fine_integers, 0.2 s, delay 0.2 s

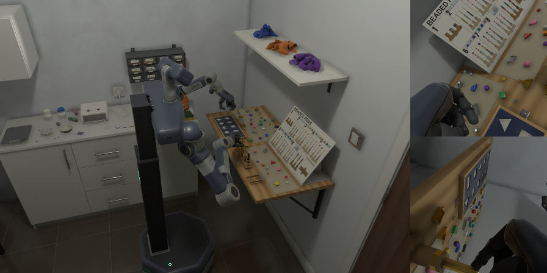R 450 15 963, 88 0 -48, 1 100 1, 0, tips 16 37 124, 16 57 126, 7 45 63, -10 43 56, -22 42 51. L 441 260 1064, 0 0 -100, -87 50 0, 13, tips 17 -27 107, 17 -67 108, 6 -43 74, -10 -40 66, -21 -39 59. Base. Camera -194 -1367 2062, 24 79 -57, 96 -29 0
45018,1481,96311,201,20721,61,0,1625,3716,12390,1596,5652,12563,684,4475,6296,-1013,4298,5605,-2193,4186,5093,44121,25988,106369,15733,-27189,63,1252,1693,-2749,10683,1719,-6669,10817,621,-4334,7448,-1007,-3994,6625,-2144,-3916,5914,0,0,0

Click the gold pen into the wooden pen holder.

44987,1481,95890,201,20726,71,0,1993,6662,10930,2252,2514,10873,681,4480,6293,-1048,4253,5593,-2131,4103,5138,44118,26008,106365,15734,-27193,56,1262,1697,-2741,10684,1679,-6676,10816,618,-4337,7461,-1012,-4002,6644,-2086,-3916,5985,-13,4,1
